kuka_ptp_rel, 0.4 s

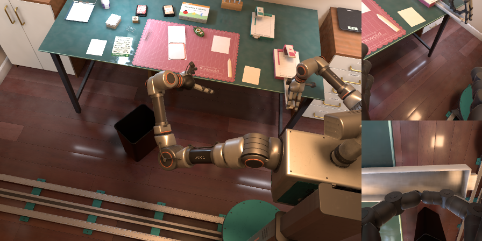R joints 69 2 -68 48 -119 91 36, 647 1 789, 0 0 -100, -99 -10 0, 0, tips 0 -10 129, 23 92 138, 0 7 131, -23 87 140. L joints -2 50 39 95 -80 93 -138, 466 496 999, 54 -65 -53, -72 -69 11, 126, tips 0 76 145, 23 -74 147, 0 -74 147, -23 -74 147. Torso joints 637. Base. Camera -464 487 2140, 52 5 -85, 18 -98 5

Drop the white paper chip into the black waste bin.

R: PTP_REL {A1 0.87, A2 -0.05, A3 0.15, A4 0.73, A5 0.47, A6 1.11, A7 0.65}
